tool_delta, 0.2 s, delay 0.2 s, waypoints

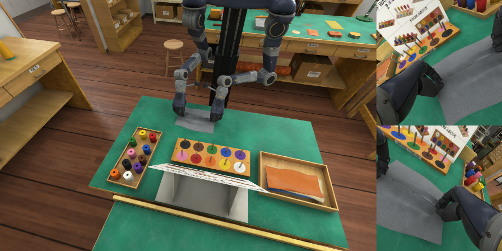R -28 808 773, 11 99 -3, -22 0 -98, 0, tips 13 46 122, 18 58 125, 3 57 125, -13 52 122, -27 54 110. L 149 808 729, -11 99 3, 22 0 98, 0, tips 16 -45 122, 16 -59 126, 4 -57 125, -12 -52 122, -27 -53 109. Base. Camera 836, 0 77 64, 100 0 0

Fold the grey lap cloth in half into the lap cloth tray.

R503500483499500500500t506525485i502480492m501492497r500501500l500501500 L502500483501500500500t504475487i504520492m500508497r500499499l500499500 B500500500
